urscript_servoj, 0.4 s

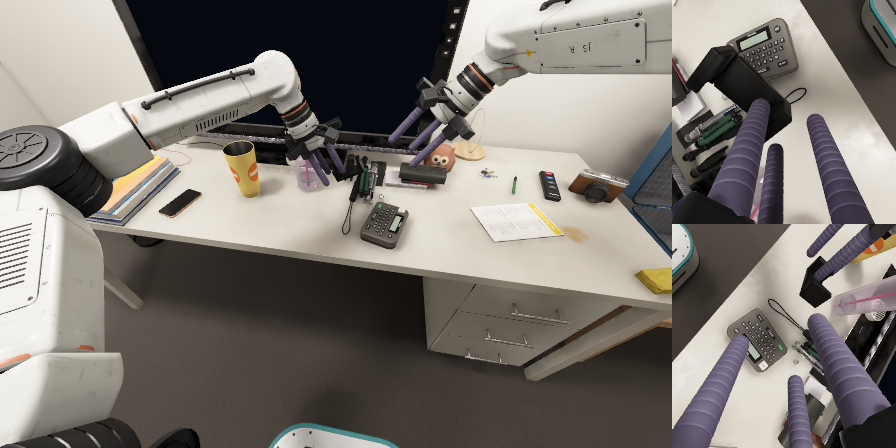R joints 144 10 21 75 37 -80 29, 684 -53 297, 0 55 -84, 0 84 55, 66. L joints 108 41 81 82 -31 -91 -47, 686 121 207, 3 -44 -90, -92 34 -20, 43. Torso joints 590. Camera 136 14 599, 69 12 -72, 17 -99 0
servoj([2.5185, 0.1709, 0.3644, 1.3005, 0.6377, -1.3888, 0.5029]) # right
rq_move(111) # right
servoj([1.8916, 0.7075, 1.4105, 1.4263, -0.5369, -1.5879, -0.8133]) # left
rq_move(161) # left
set_torso([0.590])

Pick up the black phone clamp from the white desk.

servoj([2.4561, 0.2359, 0.4785, 1.3444, 0.7283, -1.2472, 0.3886]) # right
servoj([1.7693, 0.7663, 1.5546, 1.4075, -0.4280, -1.5190, -1.0381]) # left
rq_move(183) # left
